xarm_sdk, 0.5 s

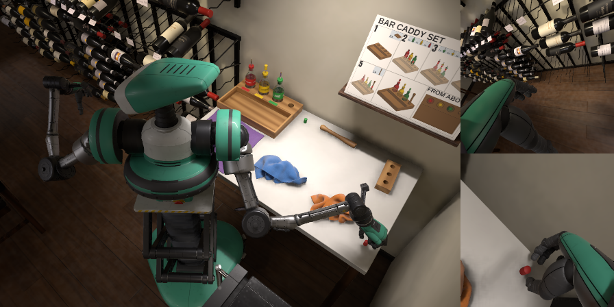R -164 -718 51, 2 2 -100, -40 -92 -3, 29, tips 15 25 124, 23 69 125, 6 69 125, -10 40 66, -22 39 60. L 384 456 203, 0 0 -100, -100 0 0, 96, tips 15 12 123, 21 -106 124, 4 -106 125, -13 -107 122, -28 -104 102. Base. Camera -704 -238 1169, 64 3 -77, 3 -100 -1
right.set_servo_cartesian([-163.7, -718.2, 51.3, -178.5, -0.7, -23.7])
right.set_gripper_position(260)
right.move_thumb(14.6, 24.8, 124.3)
right.move_index(23.4, 69.1, 125.1)
right.move_middle(6.3, 69.3, 125.0)
right.move_ring(-10.0, 40.2, 66.1)
right.move_little(-21.6, 39.4, 59.6)
left.set_servo_cartesian([383.6, 455.7, 202.7, 180.0, 0.0, -90.0])
left.set_gripper_position(850)
left.move_thumb(15.0, 12.0, 123.1)
left.move_index(21.1, -105.7, 124.2)
left.move_middle(4.0, -106.2, 125.3)
left.move_ring(-12.6, -106.9, 121.5)
left.move_little(-28.2, -104.4, 102.2)
base.move(0.0, 0.0, 0.0)

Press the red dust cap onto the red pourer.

right.set_servo_cartesian([-160.1, -720.8, 42.9, -178.6, -0.6, -23.7])
right.set_gripper_position(255)
right.move_thumb(14.5, 24.9, 124.3)
right.move_index(24.2, 68.9, 125.1)
right.move_ring(-10.1, 40.1, 65.6)
right.move_little(-21.4, 39.4, 59.6)
left.set_servo_cartesian([384.0, 455.7, 202.6, 180.0, 0.0, -90.0])
